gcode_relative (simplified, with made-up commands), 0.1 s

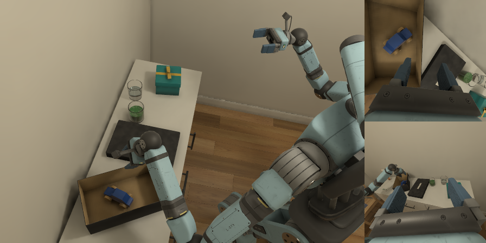R 553 -64 1276, 41 91 -7, 91 -42 -2, 94. L 487 617 1006, 34 36 -87, 91 -34 22, 60. Camera -43 842 2021, 45 -40 -80, -57 -82 9

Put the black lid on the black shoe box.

T2 G91 G1 X5.3 Y-9.9 Z-0.8 A-1.3 B-0.9 C3.9 S59.8
